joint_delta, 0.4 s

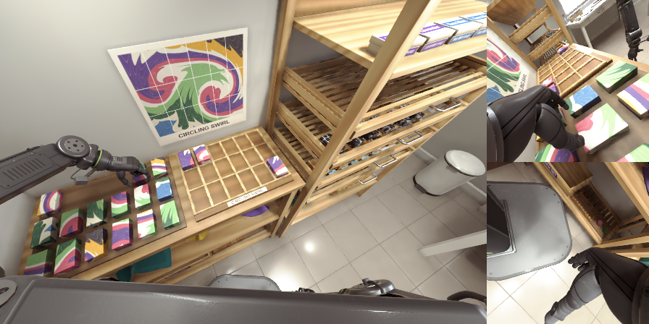R joints 11 20 -108 44 10 -22 63, 82 -215 513, -49 -34 -80, 66 46 -60, 81, tips 13 -10 103, 18 89 104, 3 90 105, -11 90 102, -24 88 86. L joints 44 77 -66 86 122 -56 -70, 434 388 941, -11 -6 -99, -47 89 0, 34, tips 13 -8 105, 12 -72 106, 5 -37 62, -8 -33 55, -18 -33 50. Torso joints 827. Base. Camera 126 5 1488, 60 3 -80, 5 -100 0

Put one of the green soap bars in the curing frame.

R501501500501501500499500t500500500i500500500r500500500l500500500 L411589499369663389274499t500500500i500501500m500500499r500500499l500500500 B500500500
